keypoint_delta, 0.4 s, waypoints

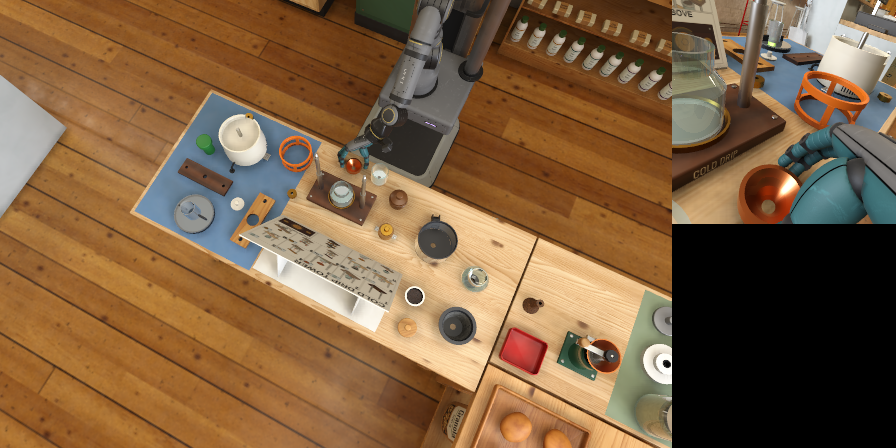R 21 1325 581, -6 88 -47, -99 0 13, 62, tips 13 2 105, 18 77 106, 3 76 105. Base. Camera 1346, -3 96 28, 100 3 0

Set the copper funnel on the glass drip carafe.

R500499501487500501515500498t500508500i500493500m500492500 B500500500
